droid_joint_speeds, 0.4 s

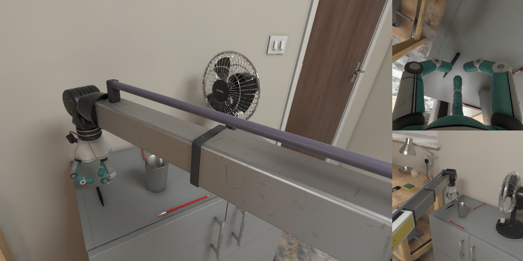R joints -22 217 242 0 -90 112, 883 334 42, 0 -1 -100, 0 -100 1, 25, tips 0 -20 133, 18 10 133, -18 10 133. Torso joints 608. Camera 306 381 475, 75 -49 -44, -53 -85 6

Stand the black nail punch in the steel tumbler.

[0.00, 0.000, 0.000, 0.00, 0.00, 0.00, 0.82, 0.000, 0.000, 0.000, 0.000, 0.000, 0.000, 0.000, 0.000, 0.000, -0.014]
